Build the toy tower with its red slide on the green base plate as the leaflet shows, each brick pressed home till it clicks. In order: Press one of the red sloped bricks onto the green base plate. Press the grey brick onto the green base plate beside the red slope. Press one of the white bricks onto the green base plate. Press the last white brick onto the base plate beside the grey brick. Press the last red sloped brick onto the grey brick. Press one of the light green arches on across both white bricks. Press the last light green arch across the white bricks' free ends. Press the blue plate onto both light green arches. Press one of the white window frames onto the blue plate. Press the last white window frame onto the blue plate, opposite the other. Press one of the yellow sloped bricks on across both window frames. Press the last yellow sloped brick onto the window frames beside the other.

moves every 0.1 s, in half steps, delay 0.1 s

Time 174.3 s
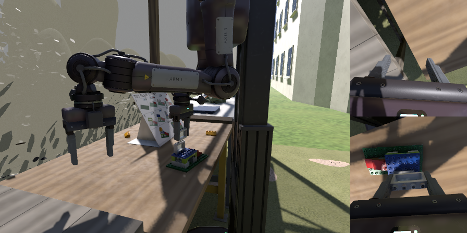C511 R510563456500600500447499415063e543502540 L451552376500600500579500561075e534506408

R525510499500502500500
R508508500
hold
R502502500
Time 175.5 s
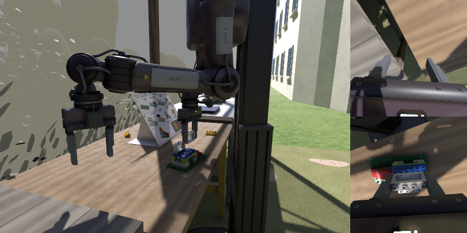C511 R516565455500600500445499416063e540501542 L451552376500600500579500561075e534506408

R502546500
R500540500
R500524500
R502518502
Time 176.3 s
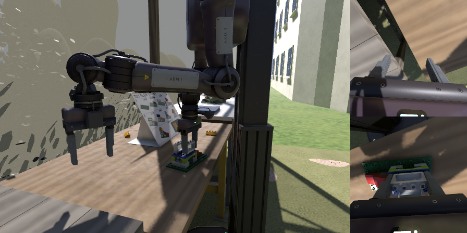C511 R516576455500600500444500417063e537502540 L451552375500600500579501561075e534506408

hold
R502500502
R502502502
R502504500
R502504500
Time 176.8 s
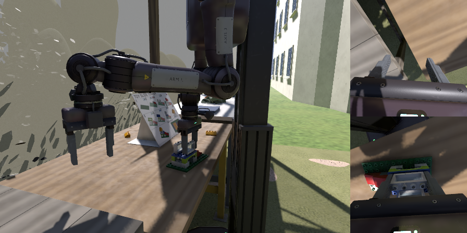C511 R516576455500600500444500417063e537502541 L451552376500600500579501561075e534506408

R500502502500498500500
R499502504
R504502501500502500500
R507502497502506500500
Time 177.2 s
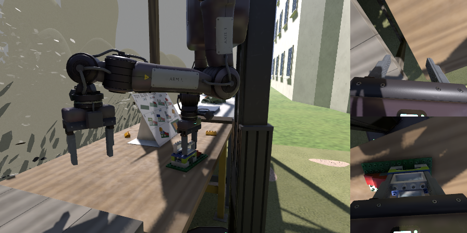C511 R516577455500600500444500417063e537502540 L451552375500600500579500561075e534506408

R504506499500502500500
R502510502500498500500
R500512502500498500500
R500514502
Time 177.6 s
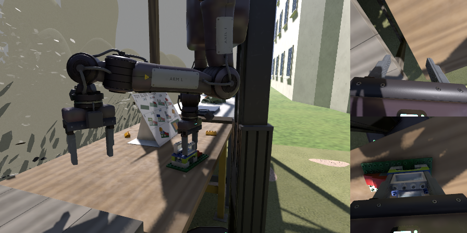C511 R516578455500600501444500417063e536502540 L451552376500600500579501561075e534506408

hold
hold
R501508504
R501504504500500500512
hold
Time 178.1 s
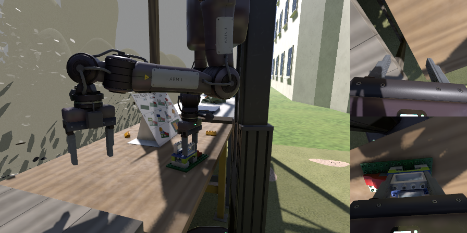C511 R516578455500600501444500417063e536502540 L451552376500600500579501561075e534506408

hold
hold
hold
hold
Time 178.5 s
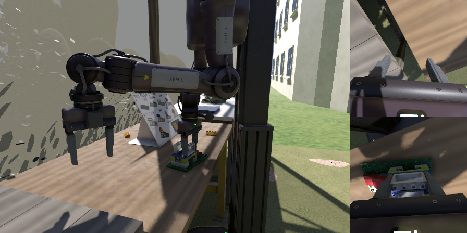C511 R516578455500600501444500417069e536502540 L451552375500600500579500561075e534506408

R502500500
R502488500
R502472500500500500511
R502452502500506500500
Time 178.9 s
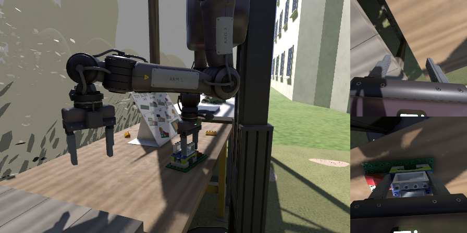C511 R516576455500600500444500417082e537502541 L451552375500600500579500561075e534506408

R504438509500514500500
R519444547500520500500
R533460588500526500500
R540480612500530500500
